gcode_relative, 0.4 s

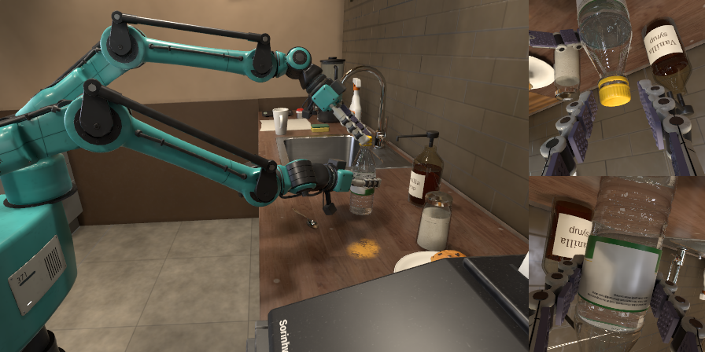R 920 188 97, 76 58 -29, -60 80 0, 62. L 908 191 224, 64 -28 -71, 39 92 -1, 45. Camera 644 -646 447, 0 93 -36, 100 -2 -4

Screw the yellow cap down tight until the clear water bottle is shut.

T1 G91 G1 X-0.4 Y0.3 Z0.2 A0.0 B0.0 C0.0 S52.4
T2 G91 G1 X0.1 Y-6.0 Z0.4 A-0.1 B0.0 C34.6 S45.3
